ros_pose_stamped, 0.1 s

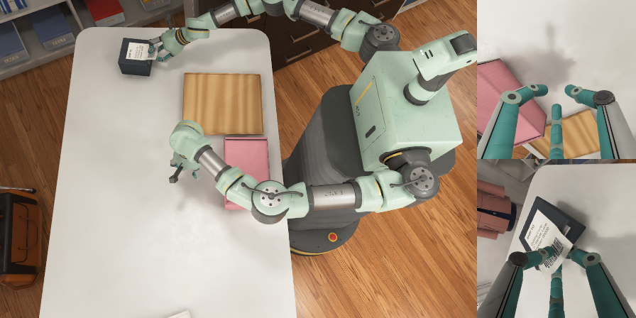R 752 -435 935, 73 -8 -68, -68 8 -73, 8, tips 0 -13 147, 10 6 146, -10 6 146. L 615 52 981, 0 0 -100, 100 -1 0, 32, tips 0 24 147, 21 -12 146, -21 -12 146. Base. Camera 566 450 2100, -9 -35 -93, -100 6 8
right_pose: {position: {x: 0.7524, y: -0.4345, z: 0.9351}, orientation: {x: -0.611, y: 0.683, z: -0.297, w: 0.266}}
right_gripper: {position: 0.0084}
right_thumb: {thumb_x: 0.0000, thumb_y: -0.0135, thumb_z: 0.1467}
right_index: {index_x: 0.0103, index_y: 0.0060, index_z: 0.1464}
right_middle: {middle_x: -0.0096, middle_y: 0.0058, middle_z: 0.1464}
left_pose: {position: {x: 0.6151, y: 0.0518, z: 0.9807}, orientation: {x: 0.711, y: 0.703, z: 0.000, w: 0.001}}
left_gripper: {position: 0.0319}
left_thumb: {thumb_x: 0.0000, thumb_y: 0.0238, thumb_z: 0.1465}
left_index: {index_x: 0.0209, index_y: -0.0122, index_z: 0.1463}
left_middle: {middle_x: -0.0206, middle_y: -0.0117, middle_z: 0.1461}
base: {forward: 0.0000, left: 0.0000, turn_left: 0.000}

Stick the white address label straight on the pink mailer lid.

right_pose: {position: {x: 0.7526, y: -0.4344, z: 0.9352}, orientation: {x: -0.612, y: 0.684, z: -0.296, w: 0.266}}
right_gripper: {position: 0.0000}
right_thumb: {thumb_x: 0.0000, thumb_y: -0.0028, thumb_z: 0.1428}
right_index: {index_x: 0.0022, index_y: 0.0009, index_z: 0.1414}
right_middle: {middle_x: -0.0005, middle_y: -0.0003, middle_z: 0.1413}
left_pose: {position: {x: 0.6150, y: 0.0515, z: 0.9808}, orientation: {x: 0.711, y: 0.703, z: -0.001, w: 0.001}}
left_gripper: {position: 0.0324}
left_thumb: {thumb_x: 0.0000, thumb_y: 0.0241, thumb_z: 0.1466}
left_index: {index_x: 0.0212, index_y: -0.0125, index_z: 0.1464}
left_middle: {middle_x: -0.0209, middle_y: -0.0120, middle_z: 0.1463}
base: {forward: -0.0001, left: 0.0001, turn_left: 0.000}
